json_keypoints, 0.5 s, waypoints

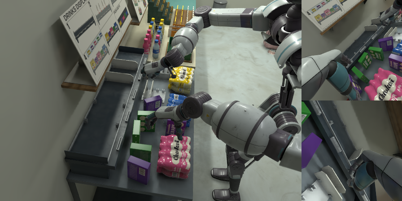R 705 -130 190, 15 -47 -87, 98 20 6, 13, tips 21 41 153, 30 75 155, 6 74 154. L 562 406 309, 0 2 -100, -94 35 0, 119, tips 21 14 152, 30 -130 154, 6 -130 154. Base. Camera 562 1095 1089, 8 -74 -67, -99 -15 5
{"right": {"points": [687.0, -74.3, 294.8, 688.7, -133.8, 189.3, 721.2, -127.1, 191.3], "thumb": [21.3, 41.1, 152.9], "index": [29.9, 75.3, 154.5], "middle": [5.7, 74.3, 154.0]}, "left": {"points": [561.6, 404.4, 428.5, 496.5, 430.5, 308.8, 626.9, 382.4, 308.2], "thumb": [21.4, 13.5, 151.9], "index": [29.9, -129.6, 153.6], "middle": [5.8, -130.1, 154.5]}, "base": [0.0, 0.0, 0.000]}

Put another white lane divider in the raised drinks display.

{"right": {"points": [684.4, -72.3, 216.3, 674.2, -132.1, 111.4, 707.4, -131.3, 113.0], "thumb": [22.0, 40.8, 152.9], "index": [30.6, 75.7, 154.6]}, "left": {"points": [561.8, 405.1, 428.4, 496.8, 431.0, 308.7, 627.2, 382.9, 308.1]}}
